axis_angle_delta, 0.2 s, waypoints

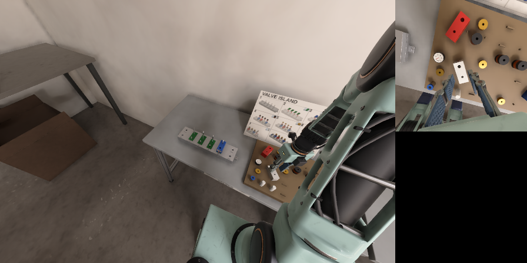R 406 -85 74, 0 0 -100, 46 -89 0, 41. Base. Head 24 50. Camera -10 166 694, 59 26 -77, 40 -92 0

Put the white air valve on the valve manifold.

position: 0.0 -0.1 -2.7; rotation: -0.55 -0.27 0.79 0.6
base: 0.0 0.0 0.0
